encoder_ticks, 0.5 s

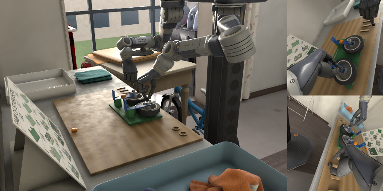R joints 100 48 -102 111 81 -80 -68, 313 -230 56, 0 0 -100, 18 98 0, 16, tips 15 25 125, 15 69 125, 6 43 75, -10 40 66, -21 39 59. L joints 50 81 -114 123 38 -47 52, 382 74 107, 2 -1 -100, -76 64 -2, 0, tips 15 -38 124, 16 -55 125, 6 -44 74, -10 -40 66, -21 -39 59. Torso joints 600. Base. Camera 876 1076 555, -40 -84 -37, -90 44 -3
3184,2593,883,3308,2966,1138,1277,16,15,25,125,15,69,125,6,43,75,-10,40,66,-21,39,59,2621,2970,748,3444,2484,1511,2644,0,15,-38,124,16,-55,125,6,-44,74,-10,-40,66,-21,-39,59,600,0,0,2048

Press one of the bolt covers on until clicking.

3184,2594,884,3311,2967,1137,1278,16,15,24,124,15,69,125,6,43,75,-10,40,66,-22,39,60,2611,2989,771,3452,2523,1491,2641,0,15,-42,124,16,-52,124,6,-44,72,-10,-40,64,-21,-39,59,600,0,0,2048
